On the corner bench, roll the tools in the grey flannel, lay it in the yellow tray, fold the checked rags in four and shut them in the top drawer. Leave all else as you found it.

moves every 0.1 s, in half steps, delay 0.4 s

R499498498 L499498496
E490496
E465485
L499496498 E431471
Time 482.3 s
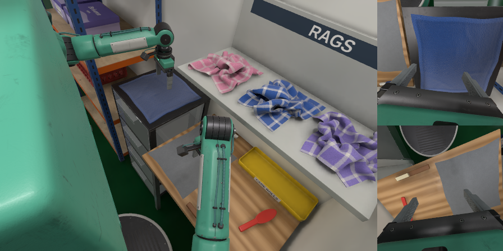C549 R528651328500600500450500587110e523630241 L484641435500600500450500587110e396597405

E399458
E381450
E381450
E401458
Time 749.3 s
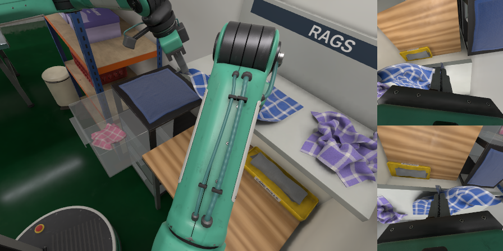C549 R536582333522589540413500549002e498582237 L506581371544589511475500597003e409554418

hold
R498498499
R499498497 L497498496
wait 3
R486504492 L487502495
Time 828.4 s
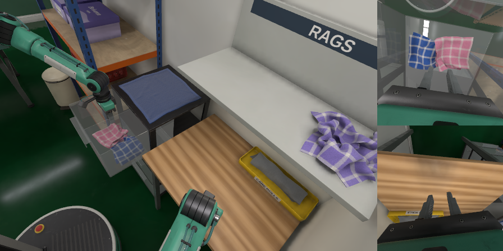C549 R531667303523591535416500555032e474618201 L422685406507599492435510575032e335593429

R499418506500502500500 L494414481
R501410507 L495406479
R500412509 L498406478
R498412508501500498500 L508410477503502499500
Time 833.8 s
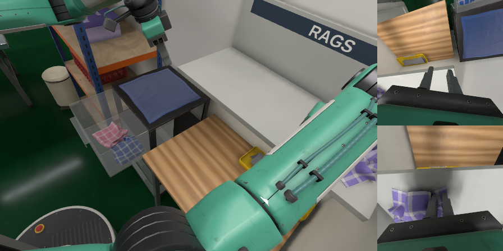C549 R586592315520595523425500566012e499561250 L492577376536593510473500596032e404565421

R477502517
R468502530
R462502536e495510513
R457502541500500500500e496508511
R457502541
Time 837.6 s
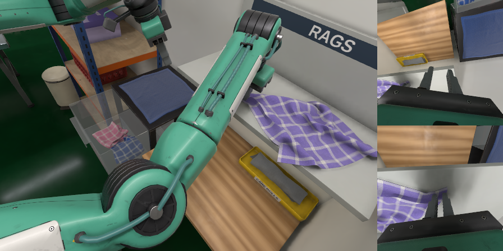C549 R550592359521595523425500566012e491567270 L492577376536593510473500596032e404565421

R521470416504496497500 L566498454501508498500
R530482416503496499500 L566498459500506500500
R540490419 L568500464500506500500
R549498422500500500500 L570502468
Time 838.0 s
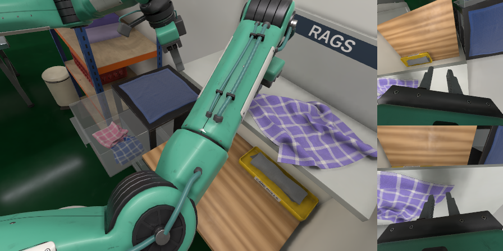C549 R550582351521595525424500565028e495565264 L504577369536593508477500597032e413564415

R553500424500500500503 L571502470500504500500
R555500425 L570500472
R553498424 L572500473
R553498424 L571502475501502498500
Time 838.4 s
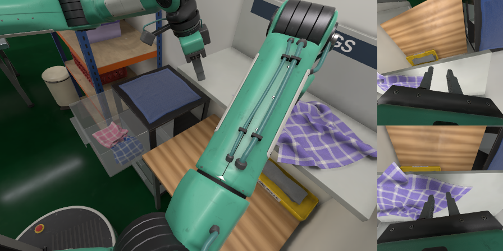C549 R558579334521594527422500563028e499567250 L518578361536593507482500598032e423561405

R550498429 L568502476500504500500
R541500442 L553500481
R527498460 L537500486
R511496481 L516498495
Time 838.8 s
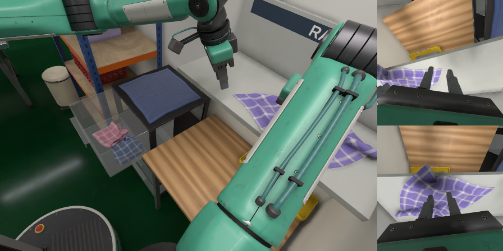C549 R570579318521594527422500563031e501567241 L534579355535593506483500599032e433558392

hold
hold
hold
hold
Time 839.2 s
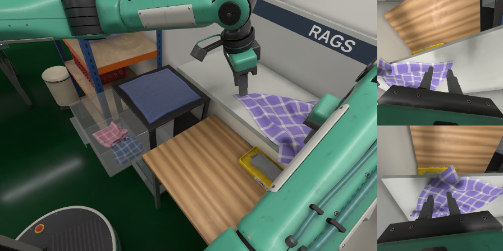C549 R579580307521594527422499563031e501565236 L545579351535594505485500599032e440554379

hold
hold
hold
hold
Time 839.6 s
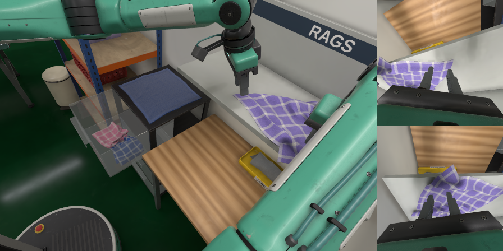C549 R579580307521594527422500563031e502565236 L545579352535593505485500599032e440554378

R487502500500504500506 L498502504
R476506498497508501515e499508493 L503506506500498500500
R467510493496512503500e500514488 L509512509500496500500
R463512493495512504509e498518492 L510514510500496500500
R460514494497514505500e498520492 L510516510500496500500
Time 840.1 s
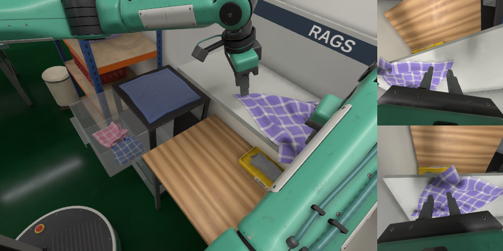C549 R579580307521594527422500563031e502565236 L545579351535593505485500599032e440554378

R462514495495514504507 L512516511499496502500
R466518495495512504500 L511516513499494502500
R473522499496510503500 L510514510
R481526501499508502500 L509516509500496500500
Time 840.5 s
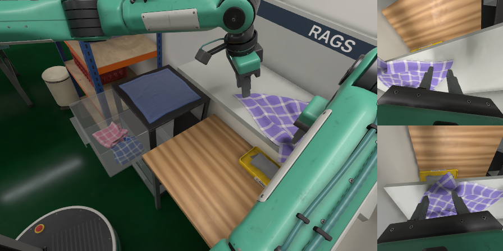C549 R573582306522595523427500568055e501568232 L547582353535594506483500598032e441554376

R486530504 L507518508
R493532505 L505520507
R497536505 L503520506
R500528504 L500518504
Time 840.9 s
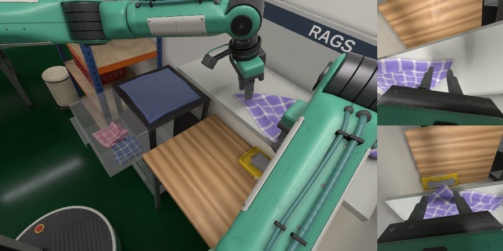C549 R567585305521596519433500574062e501573230 L550585355534594507479500598032e443554372

R498520504 L496512503
R496508503
L495504502500498500497
hold
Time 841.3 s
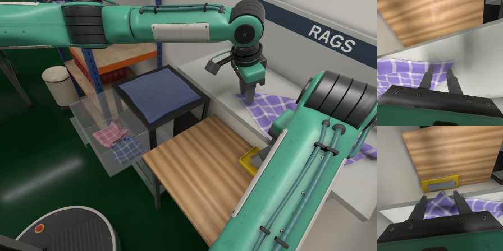C549 R566593305521596518435500576062e500577229 L553590356533594507478500598032e444555370

hold
hold
hold
hold
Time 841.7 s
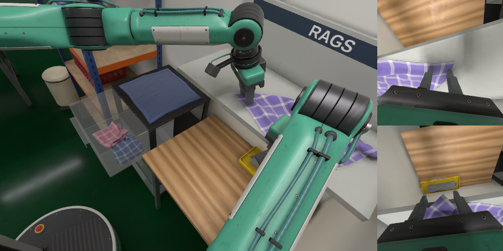C549 R566596306521596518435500576062e499578229 L553591356534594507478500598030e444556370

L495504502500500500503
R496496503
hold
L495504502499500502497
hold
L496504500500500500500
hold
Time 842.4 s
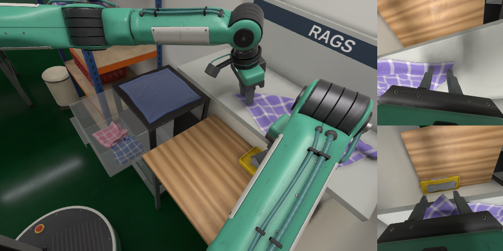C549 R566596306521596518435500576062e499578229 L553591357534594508478500598032e444556370

hold
R498498504500500500493 L495504502500500500496
L495504502500500500493
R498498504500500500493 L495504502499500502494
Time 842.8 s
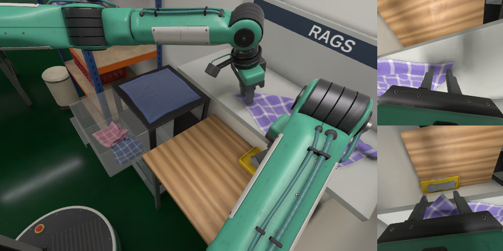C549 R566596306521596518435500576062e499578229 L553591357534594508478500598029e444556369

R497498501500500500493
R497498501500500500493 L496504500500500500497
R497498501500500500493
R496498503500500500493
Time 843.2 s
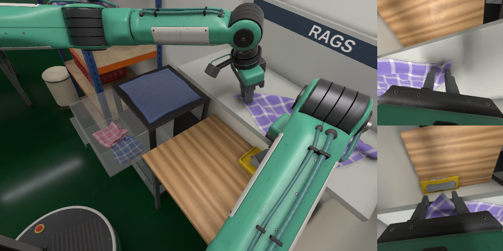C549 R566596306521596518435500576052e499578229 L553591357534594508478500598020e444556370

R496498503500500500493
hold
hold
L495504502499500502503
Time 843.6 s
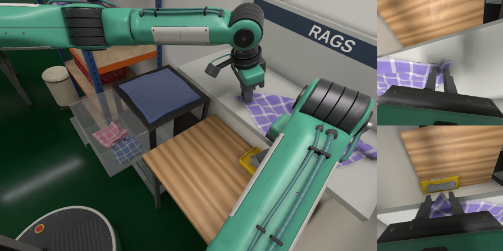C549 R566596306521596518435500576038e499578229 L553591357534594508478500598017e444556369

R497498501498500499493 L495504502499500502495
hold
R497498501500500500493
hold
hold
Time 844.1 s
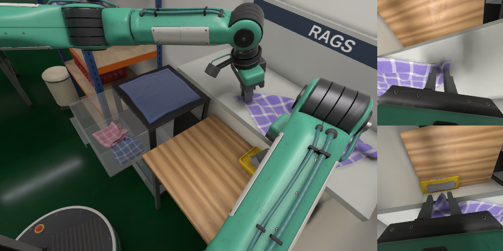C549 R566596307521596519435499576034e499578230 L553591357533594508478500598020e444556369

hold
R497498501500500500493 L496504500500500500496
hold
R496496500500500500495 L496504500500500500496
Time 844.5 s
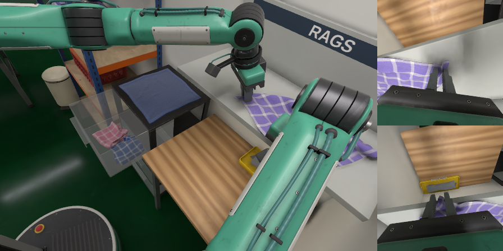C549 R566596306521596518435500576020e499578230 L553591357533594508478500598012e444556369

L495504502500500500497
R497498501500500500497
hold
hold
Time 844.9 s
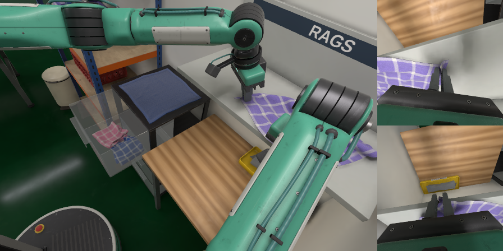C549 R566596306521596518435500576013e499578230 L553591357533594508478500598006e444556369

L495504502500500500497
R496498503500500500497 L495504502500500500504
hold
hold
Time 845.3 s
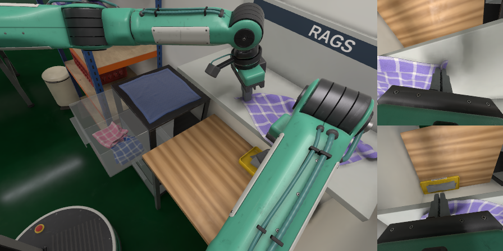C549 R566596306520596518435499576002e499578230 L553591357534594508478500598003e444556369

R499498502499500497504
hold
hold
R495490502 L490496501
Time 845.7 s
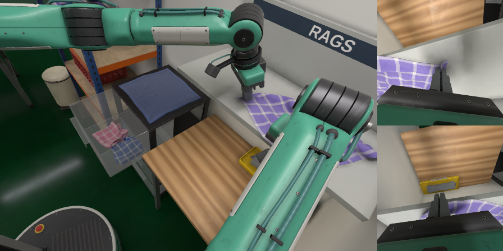C549 R566596306520596518435499576002e499578230 L553591357534594508478499598003e444556369

R494482499 L484488500
R492472498 L478478499e493490517
R490468497 L472472496498498499500
R488466498503498499500 L466470491
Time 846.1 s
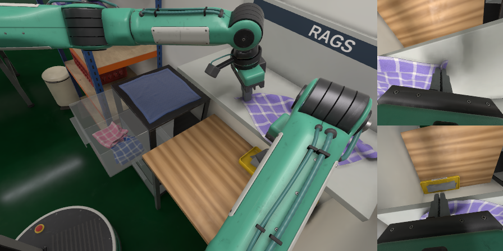C549 R566596306521596518435500576002e499578230 L553591357534594508478499598003e444556369

R486468497503494499500 L464476487499496502500
R484468496505490496500 L465480485
R483472493506486494500 L466480486500496500500
R485478494506488494500 L470484488
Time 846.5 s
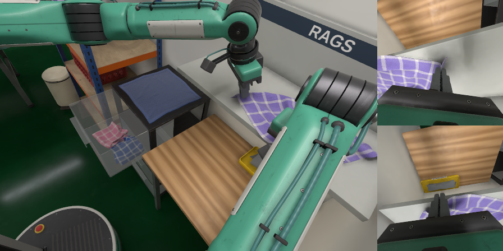C549 R565591306521596518435500576002e500576229 L549587356534594508477500597003e442555374

R488484498505492496500 L477488492
R491490500
R495496502500498500500
hold
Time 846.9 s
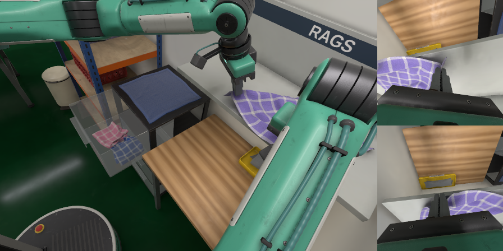C549 R563585304523595523429500570002e500576226 L543583353534594509475500597003e440555380

hold
hold
hold
L495496502
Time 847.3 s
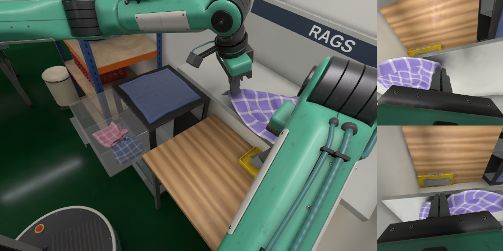C549 R562584304523594525427499569002e500576224 L541582352533594509475500597003e439556381

R496498500 L495496502
hold
hold
hold
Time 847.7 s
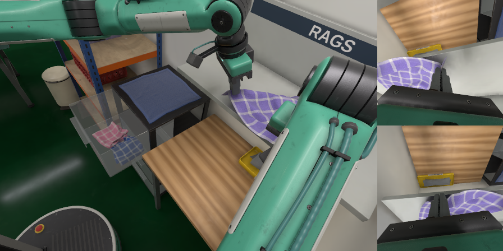C549 R562584304523594525427500569002e500576225 L541582352533594509475500597003e439556381

R486496508501496498500 L481498506
R476496519502494496500 L466498511501498498500
R463494530502492496500 L451496519
R458494536504492497500 L443496521499498497500
R455494537504490497500 L439496524499498497500
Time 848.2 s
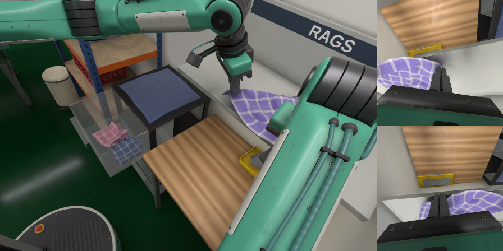C549 R562584304523594525427500568002e500576224 L541582352533594509475500597003e439556381

R456496535504490497500e499504511 L438498521500498496500
R455498532504490497500 L439498519
R455500528504490497500 L439498519501498498500
R453502527503490499500 L442498518501498498500e466506541
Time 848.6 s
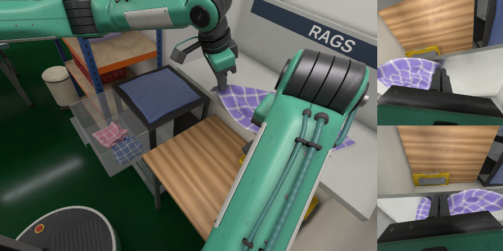C549 R555583310524593528423500564002e499578225 L531581356535593510473500596003e434559390

R453504524503492499500 L440500518502498496500
R451508519500492500500 L441504516501498498500
R449512513500492500500 L440508515500498500500
R450514512499494502500 L440510510
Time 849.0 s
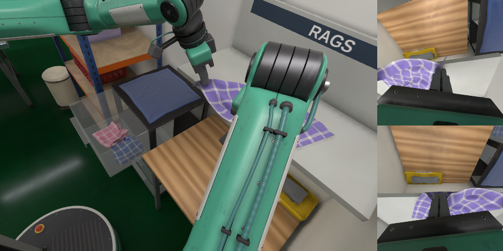C549 R546583317523592532419500559002e499580226 L519581360538592511472500596003e426562401

R450514509499494502500 L439514508499496502500
R450516509497492501500 L439516508
R450520504498492499500 L442518507499496502500
R453522499500494500500 L443522503
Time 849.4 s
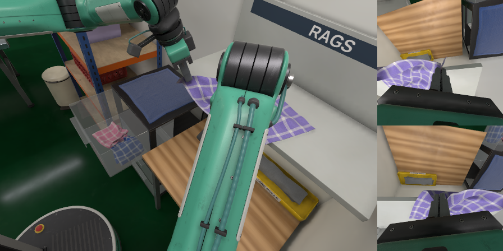C549 R536586321522591534416500554002e498583227 L507583363539591512471500596003e418565409

R457524495499496502500 L446524498499498502500
R460528490 L449528493
R462530486496498503500 L452532488500498504500
R464534483 L457536483
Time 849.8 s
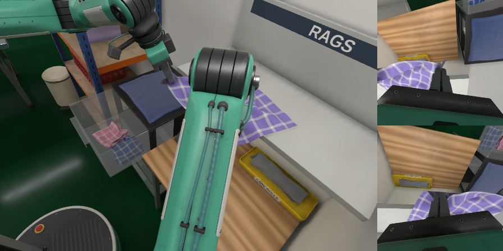C549 R526589322520592534413500550002e496587227 L495586365538592512469500595003e411569416

R468534480497500501500 L459538480498500504500
R469538478497500501500 L460542478498500504500e483520507
R469536478496500503500 L462544477498500504500
R466536479 L463544475498500504500
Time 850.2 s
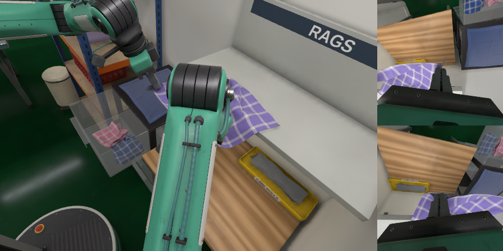C549 R518596320518593533413500548002e494592224 L485593363536592513468500595003e405573419

R468536480 L464542474500500504500
R475528484497500501500 L470532479
R482520488 L478522486499500502500
R489508494 L488510493
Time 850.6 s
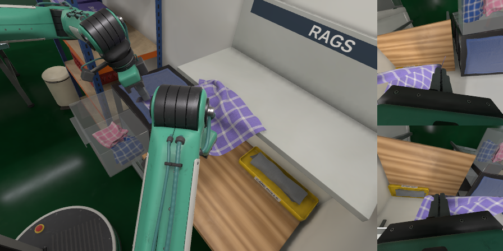C549 R512604316517593531413500549002e492597219 L477602359534593511468500595003e401577420

R495502497
hold
hold
hold
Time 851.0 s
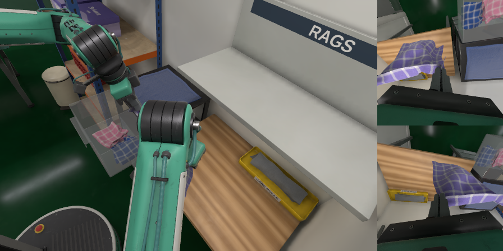C549 R507609313517594530413500549002e490601215 L472609355532594511468500595003e400582420

R498498499 L498498499
R501498498 L501500498
hold
hold
